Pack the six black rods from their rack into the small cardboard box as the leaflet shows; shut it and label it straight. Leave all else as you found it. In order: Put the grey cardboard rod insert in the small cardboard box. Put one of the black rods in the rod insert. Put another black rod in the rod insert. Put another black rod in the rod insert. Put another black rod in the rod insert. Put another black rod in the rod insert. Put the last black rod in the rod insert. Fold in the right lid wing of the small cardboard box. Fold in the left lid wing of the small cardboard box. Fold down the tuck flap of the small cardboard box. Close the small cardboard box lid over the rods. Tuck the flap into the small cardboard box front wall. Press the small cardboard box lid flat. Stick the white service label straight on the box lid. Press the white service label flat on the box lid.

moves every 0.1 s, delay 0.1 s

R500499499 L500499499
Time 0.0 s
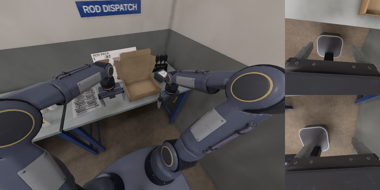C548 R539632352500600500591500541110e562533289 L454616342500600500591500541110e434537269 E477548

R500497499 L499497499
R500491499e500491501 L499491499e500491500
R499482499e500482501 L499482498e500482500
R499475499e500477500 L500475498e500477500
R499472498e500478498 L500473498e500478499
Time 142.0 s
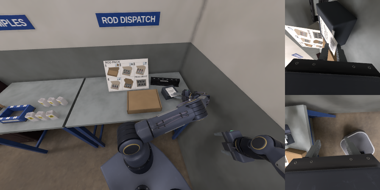C549 R599632288507594533519531407070e567529213 L568661394427543553517587453014e561598315 E550550

hold
hold
L499506498
L499500499
L499492500
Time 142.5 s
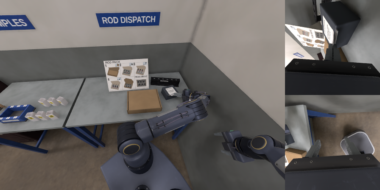C549 R599633288507594533519531407070e567529213 L568659395427541555516588455000e561598315 E550550

L499484501
L498479502
L498477503
L497476505
L497473506
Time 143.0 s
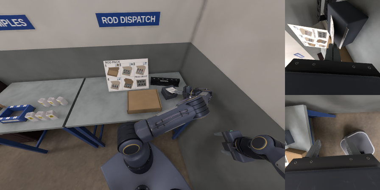C549 R599632288507594533519531407070e567529213 L567651396427543554517587453000e560592315 E550550

L496470506
L497469505
L497470504
L498481502
hold
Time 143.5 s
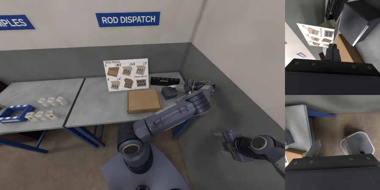C549 R599632288507594533519531407070e567529213 L566637398427543553517587453000e557584315 E550550

L499499500
hold
L497499499
L486501496500501500500
L474502493500502500500e497479483
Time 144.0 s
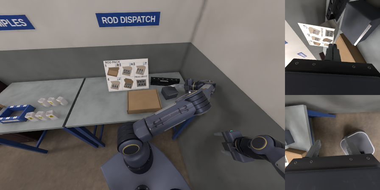C549 R599632288507594533519531407070e567529213 L565636398427543553517587453000e557583315 E550550

L467503491500503500500
L466503491500503500500
L466504491500503500500
L466504491500503500500
L466503491500503500500
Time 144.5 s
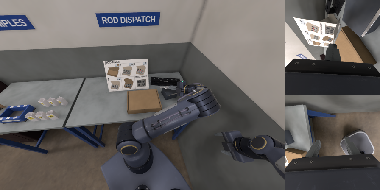C549 R599633288507594533519531407070e567529213 L549638394430543557514587452000e554571306 E550550

L467502491500503500500
L467503491500503499500
L466503491500503500500
L465504491500503500500
L466504491500503500500
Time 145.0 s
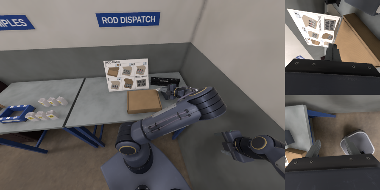C549 R599633288507594533519531407070e567529213 L532640390434543561511587451000e550563300 E550550

L466503491500503500500
L467503491500503500500
L467503491500503500500
L465503491500503500500
L466503491500503500500
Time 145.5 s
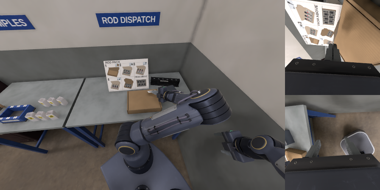C549 R599633288507594533519531407070e567529213 L515642385437543565509587451000e549559295 E550550

L467504491500503500500
L468504491500503500500
L469503492500503500500
L480501495
hold
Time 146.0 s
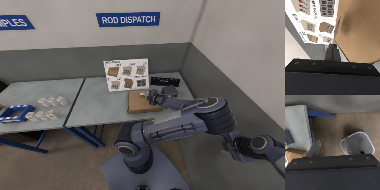C549 R599633288507594533519531407070e567529213 L499644381441543568506586450000e552563289 E550550

hold
L500500499
hold
hold
L499506499
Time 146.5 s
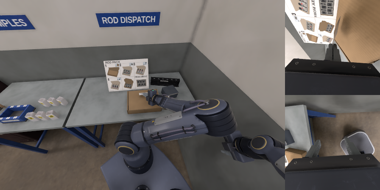C549 R599633288507594533519531407070e567529213 L499645380441543568506586450000e553564288 E550550

L499513498501500500500
L499517497
L500516495
L500515493
L500514491499500499500
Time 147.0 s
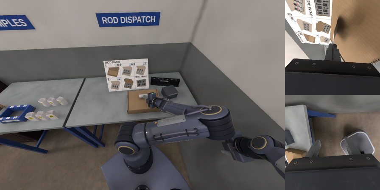C549 R599633288507594533519531407070e567529213 L499651379441543569506587451000e558572288 E550550

L500515491495500499500
L500516491491500499500
L499517493488500498500
L500516495488501498514
L500510497
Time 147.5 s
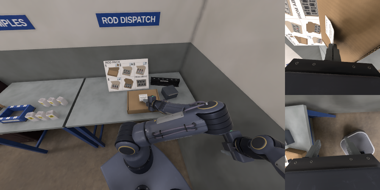C549 R599633288507594533519531407070e567529213 L499660375442552563508580440000e557571291 E550550

L500504499497500500500
L500500499
hold
hold
L500499498
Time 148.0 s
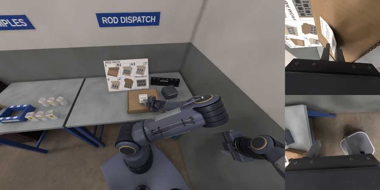C549 R599633288507594533519531407070e567529213 L500662375442555560508577437014e555568296 E550550

L500499490
L500496481501500500500
L500484481
L500472487
L500464494
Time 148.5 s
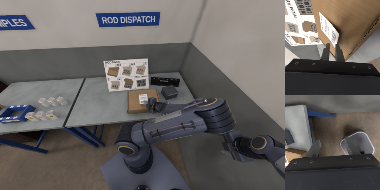C549 R599633288507594533519531407070e567529213 L500657369443555561507578437014e553565290 E550550

L499465498
L498477500
L498491500
hold
hold
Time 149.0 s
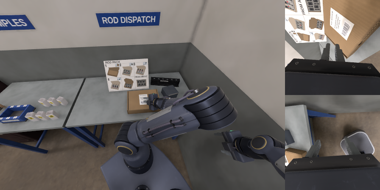C549 R599633288507594533519531407070e567529213 L500646368443555561508577437014e541550287 E550550

L501502506495500497540
L502504512489500494500
L500505516486501492500
L499505515486502492500
L499505512487503491500
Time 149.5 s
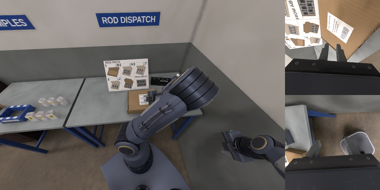C549 R599633288507594533519531407070e567529213 L501648373448568552513566426028e531543298 E550550

L499504511488504490500
L498504510488504490500
L497504510488504490500
L497504510488504490500
L497504509488504490500
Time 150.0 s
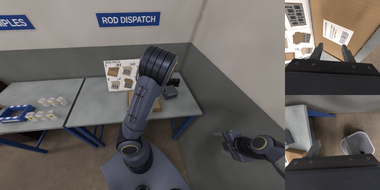C549 R599633288507594533519531407070e567529213 L500650378464586538517546413054e509536313 E550550

L497503509488504490500
L498503509488505490500
L498502509488505490500
L498502508488504490500
L497502509488504490500
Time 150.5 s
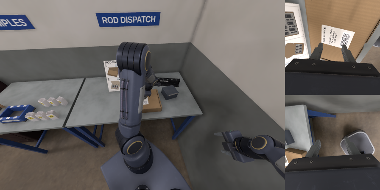C549 R599633288507594533519531407070e567529213 L499652383483596520517523404054e491537323 E550550

L498504509488504491500
L498508508489504491500
L499514506490504492500
L499522503494503494500
L499527501
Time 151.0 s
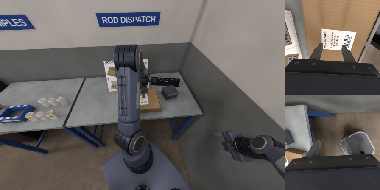C549 R599632288507594533519531407070e567529213 L498657388499600501512501401054e485542332 E550550

L499525499
L500518499
L500509498
L500501498
L500494495
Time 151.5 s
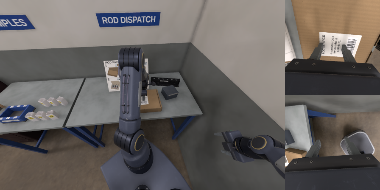C549 R599633288507594533519531407070e567529213 L498666388500600501512501401055e487547339 E550550

L501488490
L501489482
L502497477
L501507482
L500512491
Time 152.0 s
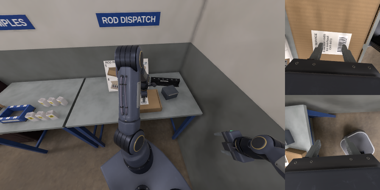C549 R599632288507594533519531407070e567529213 L499664381500600501512501401054e485543335 E550550

L500509497
L500503499
hold
L500502499499500500500
hold
hold
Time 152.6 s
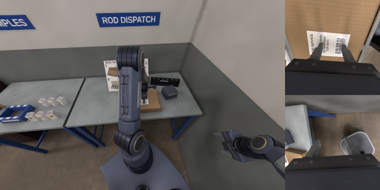C549 R599633288507594533519531407070e567529213 L499666380500600501512501401054e486544336 E550550

L500484498
L497466498
L483453498
L466452497
L451460497
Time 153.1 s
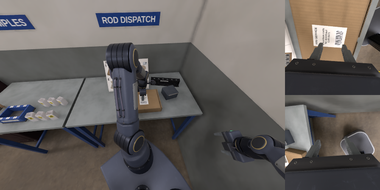C549 R599632288507594533519531407070e567529213 L495653380500600501512501401054e481539328 E550550

L440469497
L435475496
L438476496
L448479496
L459484497
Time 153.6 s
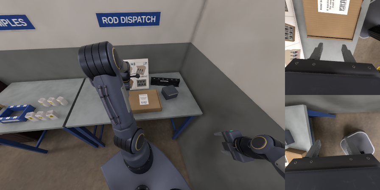C549 R600632288507594533519531407070e567529213 L465638378501600501512501401054e468534314 E550550

L476491498
hold
L499499499
hold
hold
hold
